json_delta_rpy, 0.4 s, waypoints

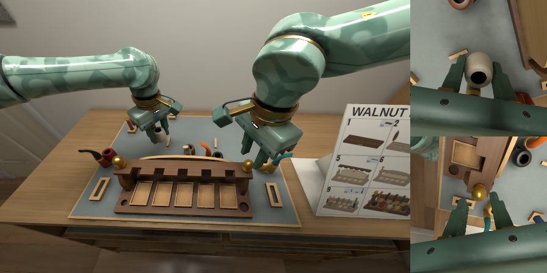R 400 -97 173, 0 1 -100, 88 47 0, 34. L 523 158 104, 0 -1 -100, -80 60 0, 39. Base. Camera 198 3 454, 68 2 -73, 3 -100 0

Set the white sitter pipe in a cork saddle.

{"right": {"position": {"x": 0.0, "y": -0.2, "z": 1.8}, "rotation": {"roll": -0.1, "pitch": 0.1, "yaw": 0.0}, "grip": 0.30}, "left": {"position": {"x": -25.3, "y": -13.6, "z": 75.1}, "rotation": {"roll": -0.1, "pitch": 0.0, "yaw": -4.8}, "grip": 0.26}}
